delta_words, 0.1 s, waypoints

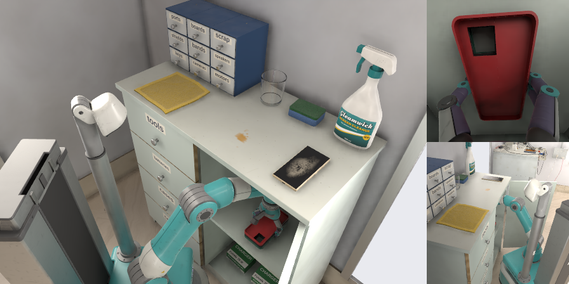R 183 991 667, 0 100 0, -70 0 72, 73, tips 0 -45 123, 10 42 124, -10 43 123. Camera 1478, 0 66 75, 100 1 0

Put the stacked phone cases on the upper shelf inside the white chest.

R right 5 away 4 tipaway 0 close 15t500511500i500490500m500492500
